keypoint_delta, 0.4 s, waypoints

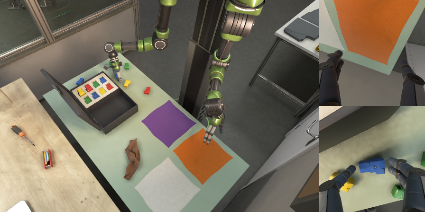R -277 1211 1067, 0 100 0, -42 0 91, 75, tips 0 -47 145, 12 46 147, -12 46 147. L 350 1104 530, -1 88 -48, 74 33 59, 126, tips 0 75 145, 12 -74 147, -12 -74 147. Base. Camera 2084, 2 83 55, 100 -3 0

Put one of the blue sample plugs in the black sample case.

R500501500496500509504500492t500505500i500495500m500495500 L500500500 B500500500
